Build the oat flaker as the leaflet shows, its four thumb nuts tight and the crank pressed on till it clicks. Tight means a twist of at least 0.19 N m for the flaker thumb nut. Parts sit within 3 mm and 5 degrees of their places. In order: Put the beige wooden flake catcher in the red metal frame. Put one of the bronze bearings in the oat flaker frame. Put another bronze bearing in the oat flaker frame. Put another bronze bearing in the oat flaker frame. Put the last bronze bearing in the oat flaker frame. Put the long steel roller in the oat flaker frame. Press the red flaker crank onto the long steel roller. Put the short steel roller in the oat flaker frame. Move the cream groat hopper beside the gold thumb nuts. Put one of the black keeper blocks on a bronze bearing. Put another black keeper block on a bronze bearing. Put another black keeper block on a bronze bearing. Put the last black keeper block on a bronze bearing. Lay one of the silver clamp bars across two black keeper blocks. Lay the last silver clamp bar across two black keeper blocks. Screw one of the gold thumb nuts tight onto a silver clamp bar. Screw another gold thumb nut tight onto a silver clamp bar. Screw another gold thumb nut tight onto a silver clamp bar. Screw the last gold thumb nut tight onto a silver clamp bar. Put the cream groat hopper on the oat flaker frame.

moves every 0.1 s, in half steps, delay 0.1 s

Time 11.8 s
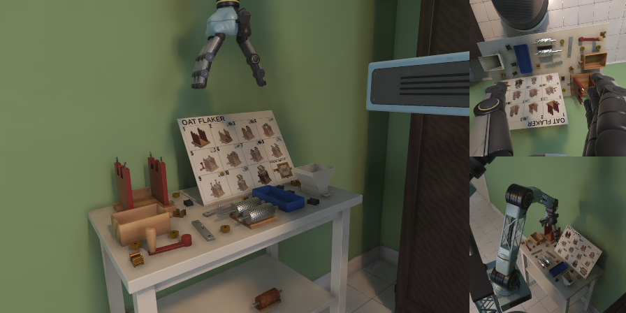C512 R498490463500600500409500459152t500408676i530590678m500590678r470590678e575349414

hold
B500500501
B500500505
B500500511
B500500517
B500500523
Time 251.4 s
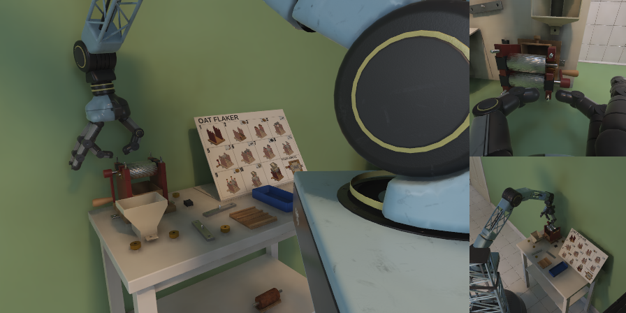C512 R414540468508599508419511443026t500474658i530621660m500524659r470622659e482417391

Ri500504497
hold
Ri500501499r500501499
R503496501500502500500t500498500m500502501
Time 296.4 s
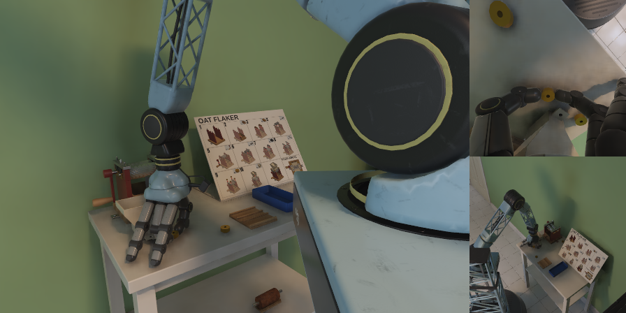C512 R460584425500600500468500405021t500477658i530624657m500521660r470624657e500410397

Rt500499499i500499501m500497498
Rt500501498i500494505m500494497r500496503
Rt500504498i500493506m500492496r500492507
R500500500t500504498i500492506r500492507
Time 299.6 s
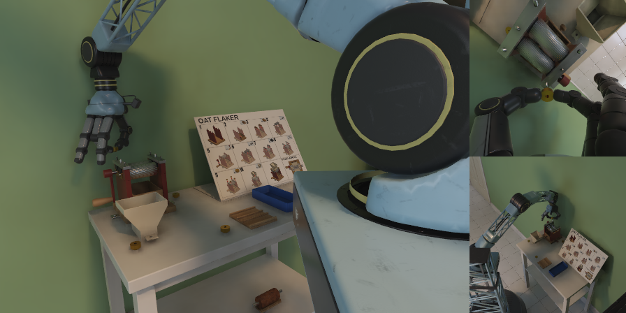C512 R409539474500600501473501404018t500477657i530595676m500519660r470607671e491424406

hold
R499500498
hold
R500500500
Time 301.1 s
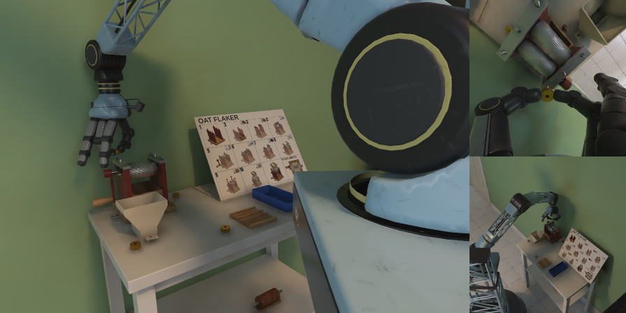C512 R411540474498600502474501403018t500477657i530595676m500519660r470607671e493422406

R500506500
R500506500
R500506500
R500508500
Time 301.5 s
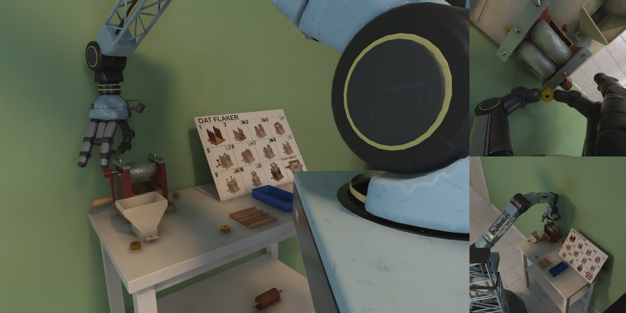C512 R411541474499600502474501403018t500477657i530595676m500519660r470607671e493423406

R502508499
R500506500
R500498500
R500498500
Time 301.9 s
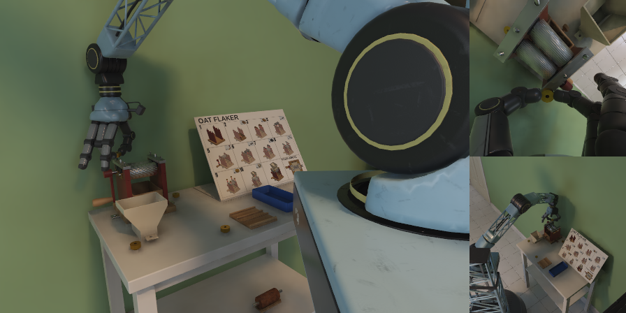C512 R411543474499600502474501403018t500477657i530595676m500519660r470607671e493423407

hold
hold
hold
hold
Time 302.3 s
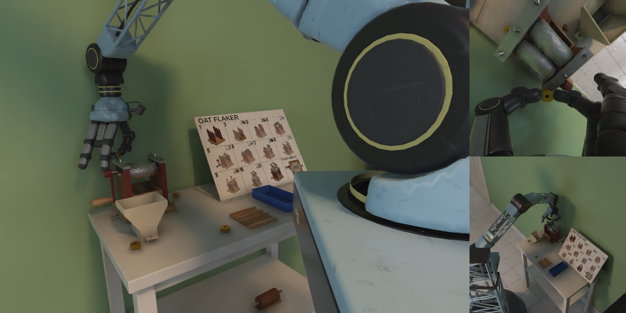C512 R411542474499600502474501403018t500477657i530595676m500519660r470607671e493423406

hold
R500502500
hold
R500504500
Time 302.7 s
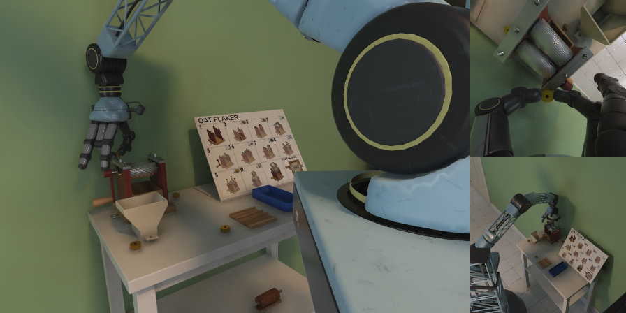C512 R411542474498600502474501403018t500477657i530595676m500519660r470607671e493423407

hold
hold
R500500500
hold
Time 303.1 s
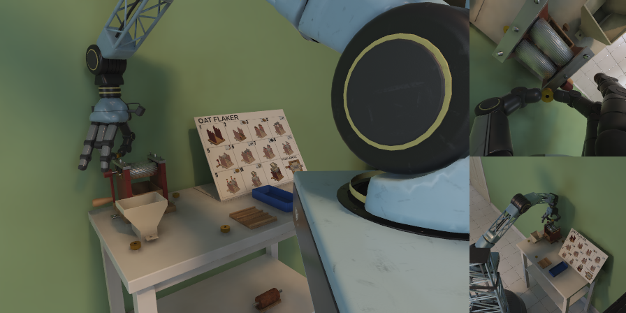C512 R411543474498600502474501403018t500477657i530595676m500519660r470607671e493424407

hold
R500500500500526500500
R499500498500552500500
R499500498499562498500
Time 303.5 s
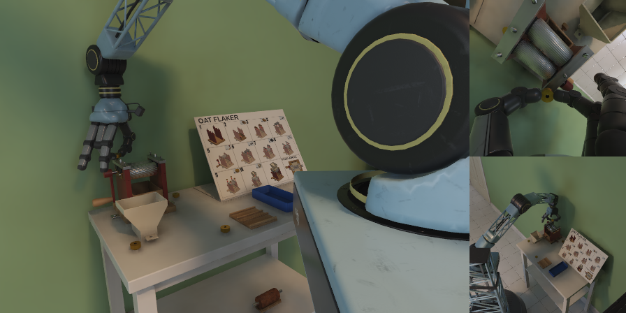C512 R410543474499600502461501408018t500477657i530595676m500519660r470607671e491423405

R499500498499562498500
R499500498500560500500
R499498498500556500500
R502498499500534500500
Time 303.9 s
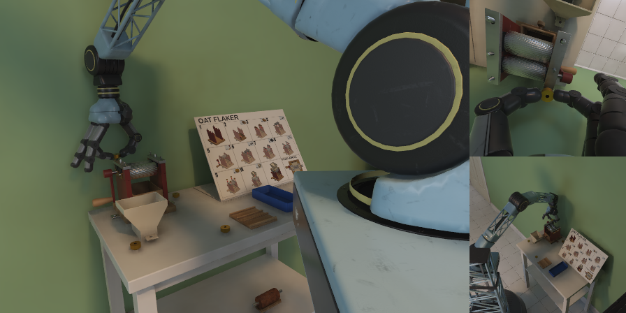C512 R410543473500600502424501435018t500477657i530595676m500519660r470607671e486423401

R500500500
hold
hold
R502500499500504500500t500503499m500494498
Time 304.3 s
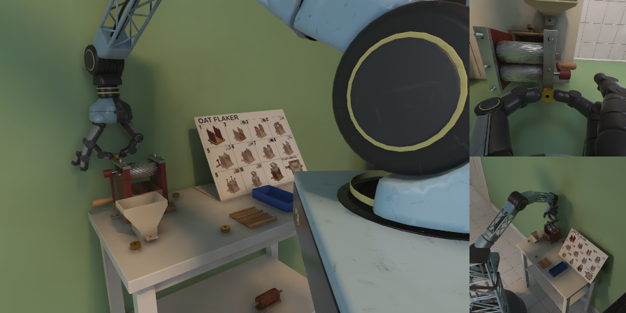C512 R410543473500600502418501443018t500477657i530595676m500519660r470607671e486423401

R502500499500508500500t500501499m500498499
R500500500500510500500t500499500m500500499
R500500500503508501500m500501500
R500498500508496505500t500499500
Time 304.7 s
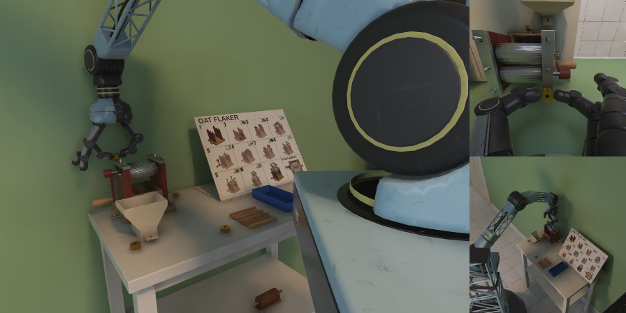C512 R410543474500600502415501448020t500477657i530595676m500520660r470607671e485422400

R501496497512488509500t500499500m500501500
R511496484510490508500t500496500i500502499m500503500r500501499
R521498473t500494500i500511495m500506499r500506495
R533498489t500496501i500516491m500505500r500511492
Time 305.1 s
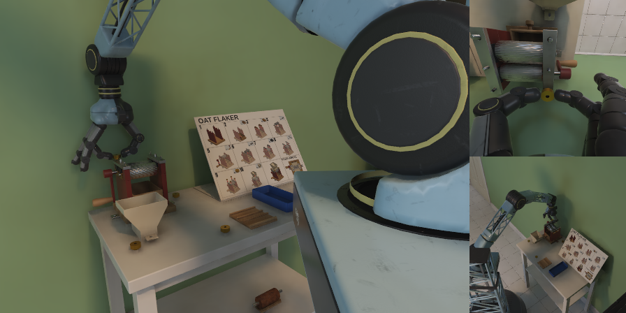C512 R412543471495600508418501443027t500474657i530598675m500523660r470606671e489416397

R533500513i500521488m500503500r500511492
R511500522i500518488
R481500519i500513491r500509492
R470500520i500506494r500508493
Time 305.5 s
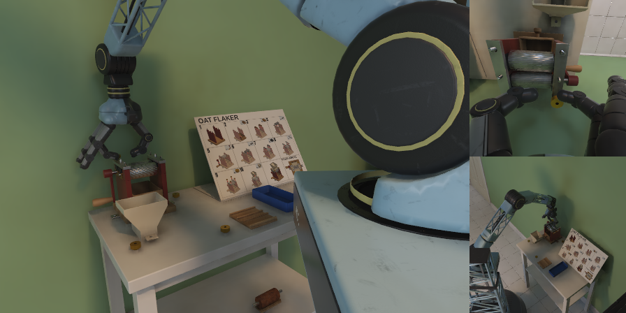C512 R415543473495600508418500443033t500471658i530620661m500528660r470617663e491416398

R475500532i500505496m500498500r500507494
R487500536i500503497
R490500534m500495499
R465502505m500494498
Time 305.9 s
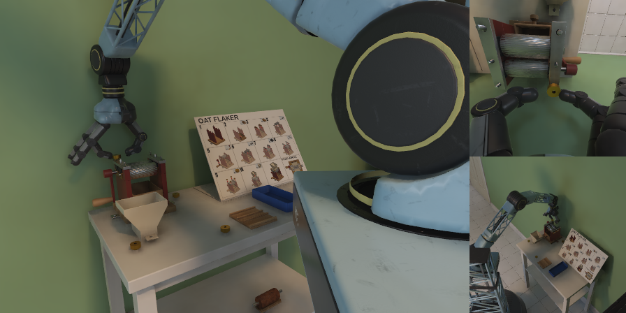C512 R411543479495600508418500443035t500471658i530624657m500530661r470624657e488422402

R440500471m500494498
R463498462m500499500
R511498475m500501500
R534500479
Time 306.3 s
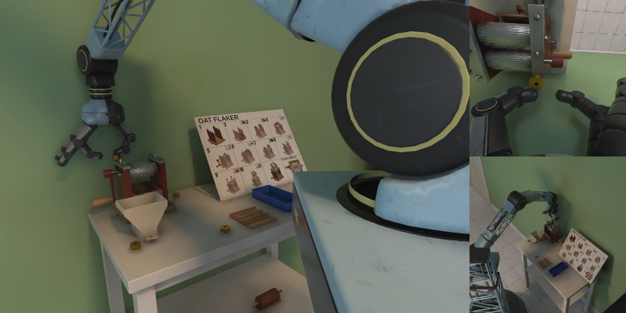C512 R403543475495599509418501443030t500471658i530624657m500524660r470624657e485422399

R529502466t500502499
R514500457
R507500461
R530500496t500505498
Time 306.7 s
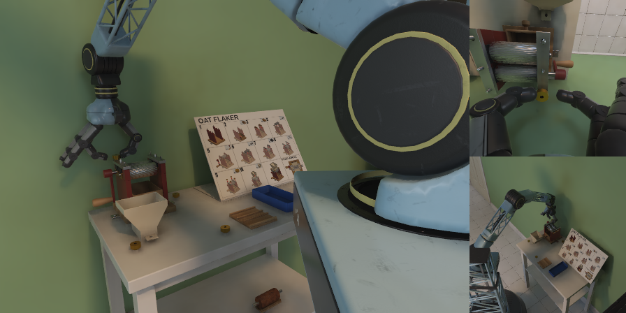C512 R409543468495599509418500443033t500469659i530624657m500526660r470624657e488416395

R555500532
R536500541t500501499
R494500525t500500501
R469500521t500499501
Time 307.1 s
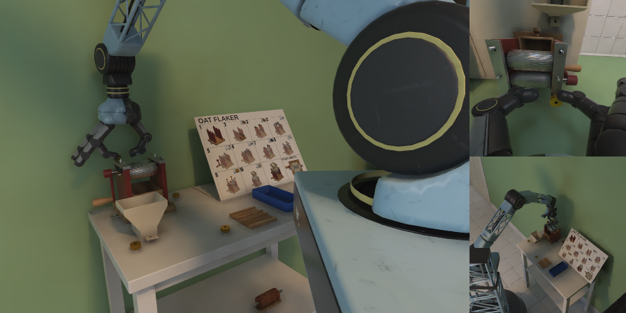C512 R416543473495600508418500443030t500472657i530624657m500526659r470624657e491416398

R471500534m500500501
R489504539
R493500535
R464502503m500495499
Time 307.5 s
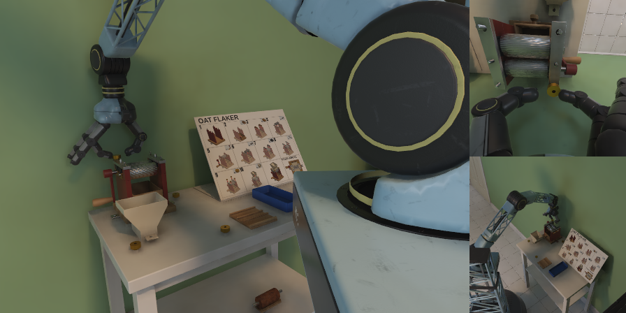C512 R411543480495600508418500443034t500472658i530624657m500529661r470624657e488422402

R439502469
R463500462m500499499
R511498475
R533498478
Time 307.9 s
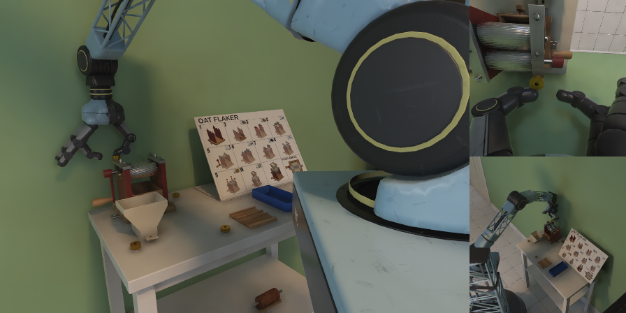C512 R405543475495600509418501443032t500470659i530624657m500525660r470624657e485422399

R527500467
R512500458t500502499
R508502460
R531502493t500505498
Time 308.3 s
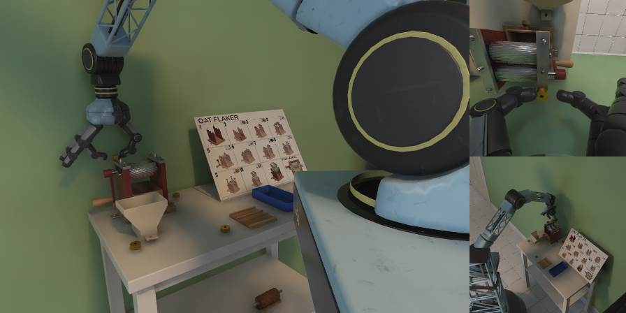C512 R409543468495599509418500443033t500469659i530624657m500526660r470624657e488416395

R555500532
R538498543t500501500
R492500526
R467500520
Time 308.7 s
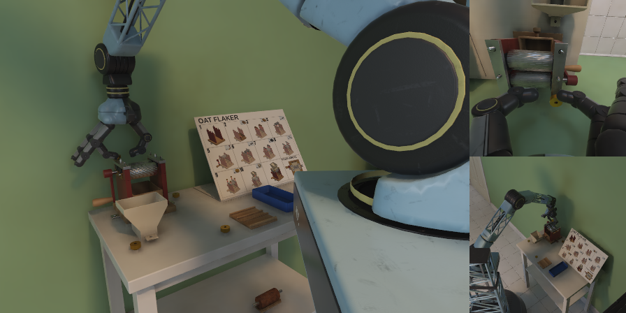C512 R415543472495600508418500443030t500472658i530624657m500526659r470624657e491416398

R470498535m500501501
R488502538m500499500
R492502533m500497500
R464502503m500496500
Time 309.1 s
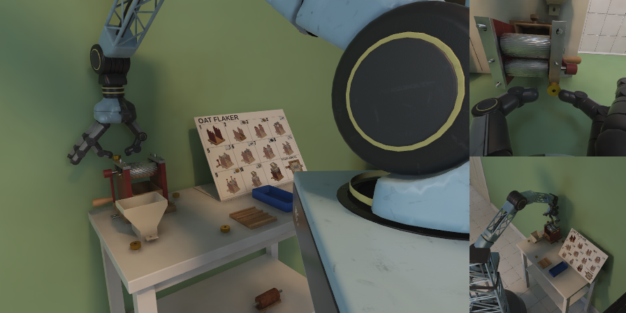C512 R411543480495600508418500443033t500472658i530624657m500529660r470624657e488422402

R440502471m500496500
R463500462m500499500
R511498475
R533498478
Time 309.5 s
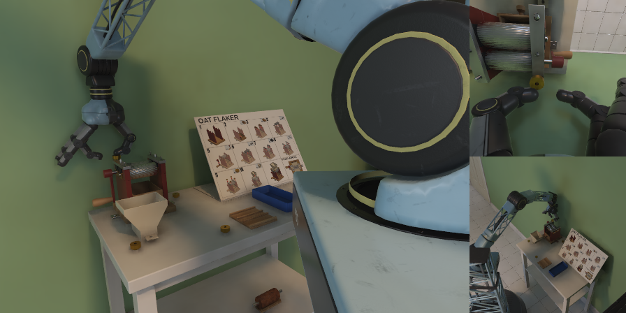C512 R405543475495599509418501443031t500471659i530624657m500525660r470624657e485422399

R529502464
R513500455t500502499
R502502457
R496502470t500505498
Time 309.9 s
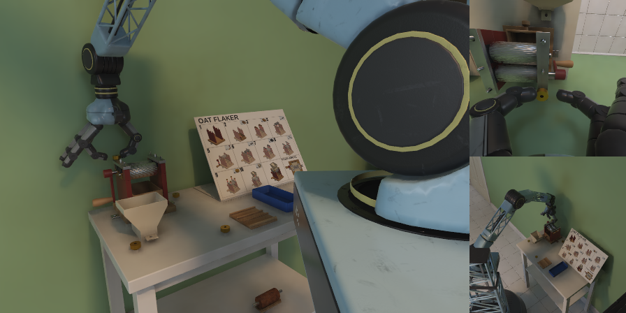C512 R409543469495599509418501443034t500468659i530624657m500525660r470624657e487416395

hold
Rt500502500
R503498501t500500501
hold
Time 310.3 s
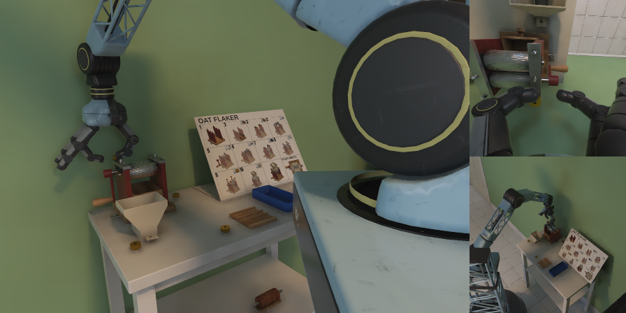C512 R408543466495600508418500443030t500472658i530624657m500526660r470624657e487415394

Rt500499500
R518500515
R551500537
R550500544
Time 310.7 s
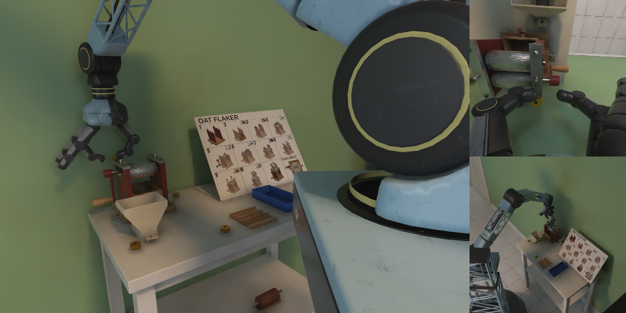C512 R413543470495600509418501443031t500472658i530624657m500526660r470624657e490415396

R511500530
R476500519
R467500527
R481502537
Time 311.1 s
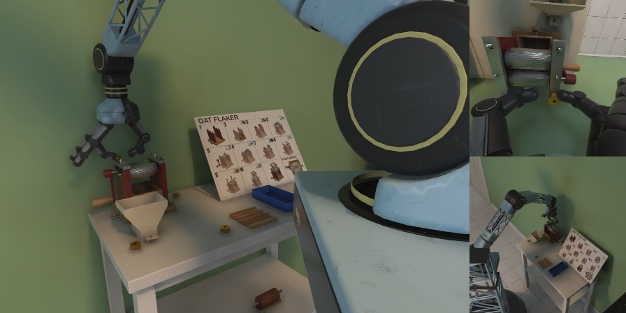C512 R412543475495600508418500443034t500472658i530624657m500528661r470624657e489418399

R492500537m500497499
R479500520
R447502485m500495498
R447502462m500498499
